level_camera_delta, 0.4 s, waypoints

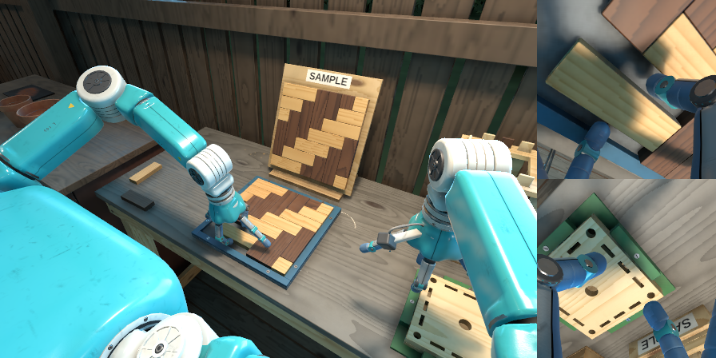R 234 438 310, 0 100 0, 48 0 87, 43, tips 0 -28 123, 93 0 112, 0 28 123, -94 0 110. L -98 554 520, 15 98 10, 56 -16 81, 42, tips 0 28 123, 95 0 110, 0 -28 123, -95 0 110. Base. Camera 588, -2 60 80, 100 4 0

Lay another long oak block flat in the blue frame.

R500500500500500500499t500500500i503500497m500501500r498500498 L513500517504500497501t500499500i501500499m500501500r499500499 B500500500
